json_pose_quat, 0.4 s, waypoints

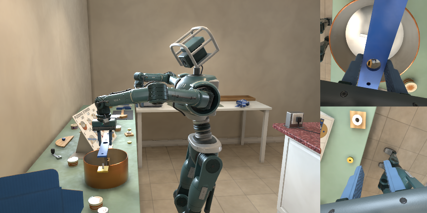R 350 -368 249, -1 1 -100, -86 -51 0, 38. L 543 240 192, -2 -1 -100, 100 -1 -2, 40. Base. Camera 411 1484 654, -11 -97 -22, -99 11 1
{"right": {"position": [0.350, -0.368, 0.249], "rotation": [0.001, -0.869, 0.495, 0.004], "gripper": 0.038}, "left": {"position": [0.543, 0.240, 0.192], "rotation": [0.003, -0.709, -0.705, 0.008], "gripper": 0.040}, "base": [0.000, 0.000, 0.000]}

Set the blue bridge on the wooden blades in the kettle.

{"left": {"position": [0.543, 0.239, 0.161], "rotation": [0.002, -0.709, -0.705, 0.007], "gripper": 0.000}}
